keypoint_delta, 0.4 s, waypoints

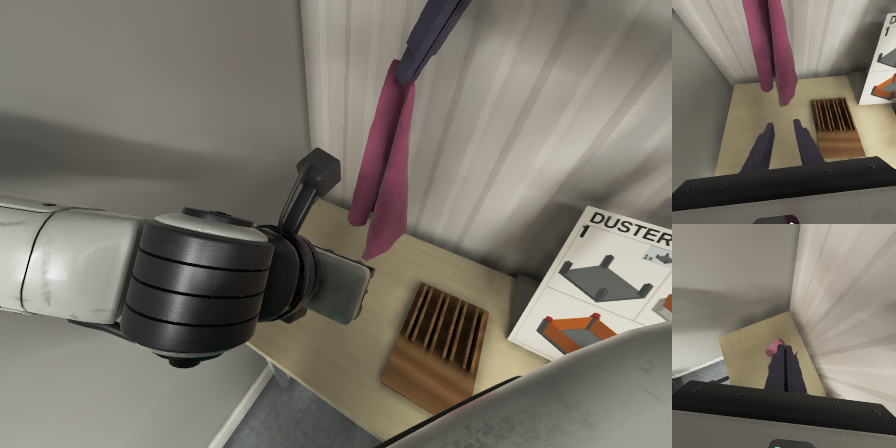R 99 123 410, -27 89 38, 87 5 49, 2. L 7 318 229, 29 76 58, 90 -1 -44, 36. Base. Head -22 46. Camera 582, 0 72 69, 100 0 0

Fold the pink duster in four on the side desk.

R528469494471485505459485506 L508497503518474517520475521 B500500500 E499500
